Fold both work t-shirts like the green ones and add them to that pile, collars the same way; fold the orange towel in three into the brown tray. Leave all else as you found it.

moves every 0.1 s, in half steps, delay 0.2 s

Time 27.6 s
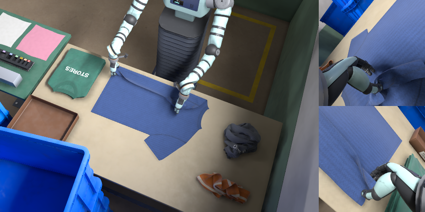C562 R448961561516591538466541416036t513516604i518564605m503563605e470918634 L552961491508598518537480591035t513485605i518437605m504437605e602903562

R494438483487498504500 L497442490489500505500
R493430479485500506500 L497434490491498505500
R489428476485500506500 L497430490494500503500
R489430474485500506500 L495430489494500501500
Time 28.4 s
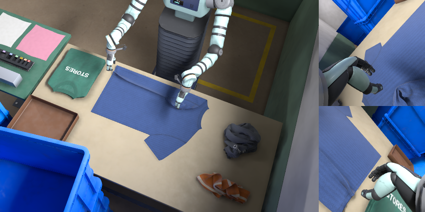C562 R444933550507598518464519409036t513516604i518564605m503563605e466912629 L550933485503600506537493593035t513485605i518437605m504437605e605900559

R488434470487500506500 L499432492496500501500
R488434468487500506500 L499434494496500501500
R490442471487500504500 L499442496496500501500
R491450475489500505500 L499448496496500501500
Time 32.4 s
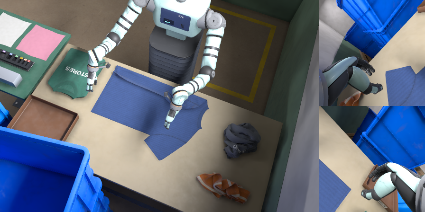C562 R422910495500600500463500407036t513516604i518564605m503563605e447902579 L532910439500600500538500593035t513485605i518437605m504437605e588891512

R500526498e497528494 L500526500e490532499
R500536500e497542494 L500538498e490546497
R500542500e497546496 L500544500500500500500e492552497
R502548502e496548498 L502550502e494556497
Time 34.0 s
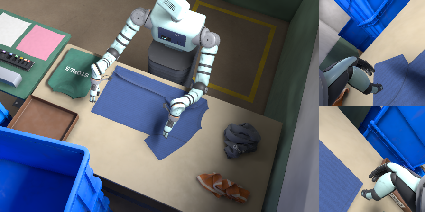C562 R422943495500600501463501407036t513516604i518564605m503563605e443937577 L532943439500600501538499593035t513485605i518437605m504437605e584931510

R502534502498500500500e487548492 L502534502e487556492
R502524502e483544492 L502526502e483554490
R502512502e481536488 L501514504e479546489
Re485516494 L501502504e483524494
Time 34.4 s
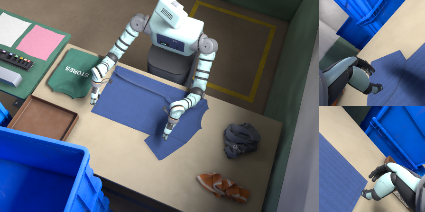C562 R422951495500600501463501407036t513516604i518564605m503563605e441948576 L532952439500600501538499593035t513485605i518437605m504437605e582944509

R501494504 L502494502e490504499
hold
hold
L502500502
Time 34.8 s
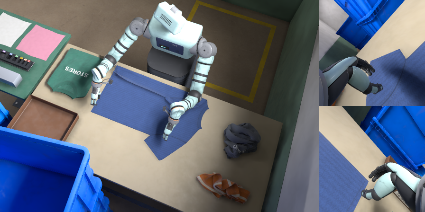C562 R422952495500600500463500407036t513516604i518564605m503563605e437953575 L532952439500600501538500593035t513485605i518437605m504437605e578951507

hold
R502498500e476484515
Re444460533
R502498502498500500500e433444540
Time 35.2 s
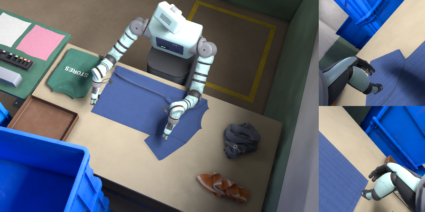C562 R422952495501600500463501407036t513516604i518564605m503563605e437953575 L532952439500600501538499593035t513485605i518437605m504437605e578950508

R502498502498500500500e435436536
R502496502e444428531
Re451424524
Re459422519
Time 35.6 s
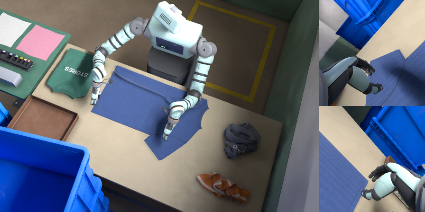C562 R422952495500600500463500407036t513516604i518564605m503563605e424941583 L532952439500600501538499593035t513485605i518437605m504437605e578950508

Re470428514
R500496502
hold
Re499496496
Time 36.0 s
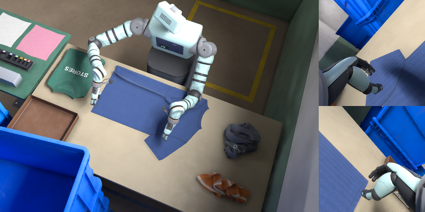C562 R422952495500600500463500407036t513516604i518564605m503563605e415925588 L532952439500600501538499593035t513485605i518437605m504437605e578950508

hold
hold
Le517494492
L502496502e547482476
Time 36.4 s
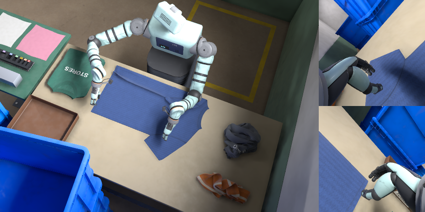C562 R422952495500600500463500407036t513516604i518564605m503563605e414923588 L532952439500600501538499593035t513485605i518437605m504437605e578950508

Le569468464
L504498502500500502500e575456463
Le571446462
L502496502e563436465
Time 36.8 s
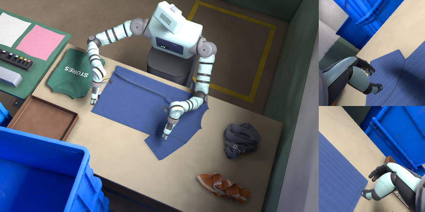C562 R422952495500600500463500407036t513516604i518564605m503563605e414923589 L531952439501600500538500593035t513485605i518437605m504437605e587947503

Le554430468
Le548424472
L504498502e531440480
Le511472491
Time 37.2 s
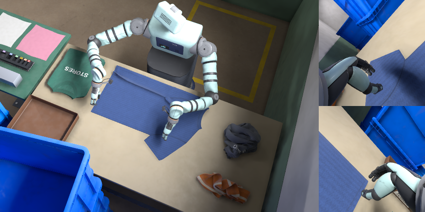C562 R422952495500600500463500407036t513516604i518564605m503563605e414922589 L531952439500600500538500593035t513485605i518437605m504437605e601934496

L504496500
hold
L502496502500500500500
L500498500
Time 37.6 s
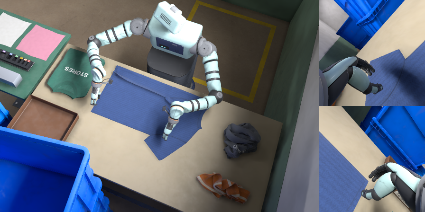C562 R422952495500600500463500407036t513516604i518564605m503563605e414923589 L532952439500600500538500593035t513485605i518437605m504437605e606926494

R500498498 L497498492
R499498496 L494498483
R497500492 L488500470
R495502489 L485502462
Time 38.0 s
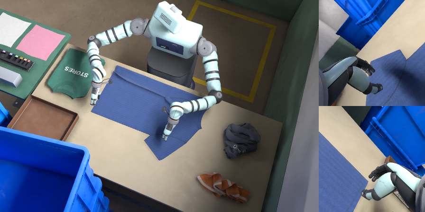C562 R422953495500600500463500407036t513516604i518564605m503563605e414923588 L531952438500600500538500593035t513485605i518437605m504437605e605926493

R494506487 L483506458
R494508487 L483508456
R495510489 L483510460498500500500
R497512492 L485514462
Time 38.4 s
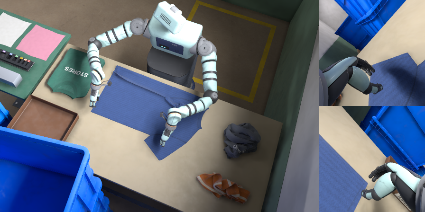C562 R421954492501600500463500407036t513516604i518564605m503563605e415924586 L527954429500600501538499593035t513485605i518437605m504437605e598925492

R497518494 L488518466
R497522494 L488520468
R497528496 L489528472
R499532496 L493532479
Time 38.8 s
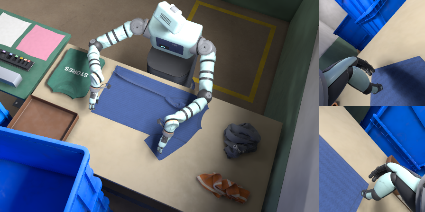C562 R419958490500600500463500407036t513516604i518564605m503563605e416926584 L524958420500600501538499593035t513485605i518437605m504437605e589923492

R500528498 L496530485
R500518500 L497520492
R502508502 L500508498
hold
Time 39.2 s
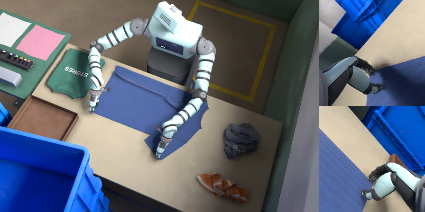C562 R418965488500600500463500407036t513516604i518564605m503563605e417929584 L522965415500600500538499593035t513485605i518437605m504437605e581922492

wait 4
R502496500
hold
R502496500
hold
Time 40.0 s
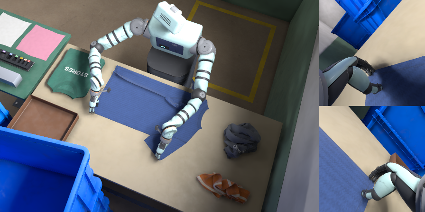C562 R418966488500600500463500407036t513516604i518564605m503563605e418930584 L522966415500600500538500593035t513485605i518437605m504437605e579923493

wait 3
R502498502 L503500504
R502502502 L503504504
R502504502 L502504502
R502502500 L502504502
R502504500 L503506504
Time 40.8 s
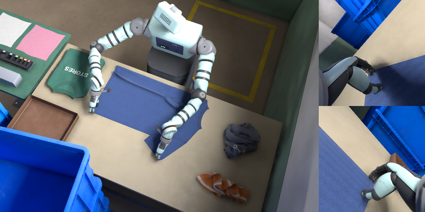C562 R418967488500600500463500407036t513516604i518564605m503563605e418930584 L522967415500600500538500593035t513485605i518437605m504437605e579923493

hold
Rt500499500
Ri500499500 Lt500501500
hold
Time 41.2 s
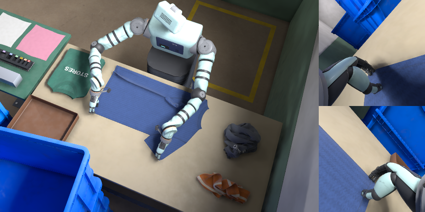C562 R418967488500600500463500407035t513516604i518564605m503563605e418930584 L522967415500600500538500593034t513484604i517437605m504437605e579923493

Lm499500501
Rm501500501 Lt500501500
Lt500502500
hold
Lm500499500
Li501500500
Li501500501
Rt500501501i500497500m500498500 Lt500499500i501502500m500502500
Rt500504500i500495500m500495500 Lt500496500i500505500m500505500
Ri500495500 Li500505500
R502502502t500505500i500495500m499495500 L502506502t500496500i500505500m500505500
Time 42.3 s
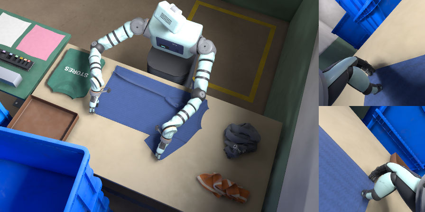C562 R418967488500600500463500407034t513516605i518562605m504562605e418930584 L522967415500600500538501593034t513484604i518438605m503438605e579923493

Rt500505500i500495500m499495500 Lt500496500i500505500m500505500
R500502500i500495500m500495500 Lt500496500i500505500
Rt500505500i500495500m500495500 L504506502t500496500i500505500m500505500
Rt500505500i500495500m500495500 Lt500495500i500505500m500505500
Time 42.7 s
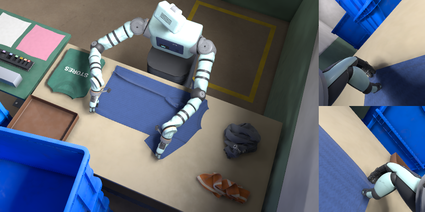C562 R419967489500600500463500407024t513519605i518556605m503556605e418930584 L522967415500600500538500593025t512481604i518443605m503444605e579923493

Rt500506500i500494500m500495500 Li500505500
Rt500506500i500494500m500495500 Lt500495500i500505500m500505500
Rt500506500i500494500m500495500 Lt500495500i500505500m500505500
Rt500507500i500494500m500495500 Lt500494500i500505500
